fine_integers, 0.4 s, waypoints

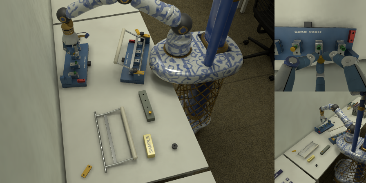R 632 -128 147, -1 1 -100, 62 79 0, 10, tips 0 -11 146, 12 7 146, -12 7 146. Base. Camera 549 1009 1158, -15 -60 -78, -97 24 0
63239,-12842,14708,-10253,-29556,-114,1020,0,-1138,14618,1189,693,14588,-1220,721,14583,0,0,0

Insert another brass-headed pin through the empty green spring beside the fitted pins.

63718,-13518,14392,-10514,-29580,-112,0,0,-140,14117,-47,-85,13815,-23,30,13888,-8,-16,0
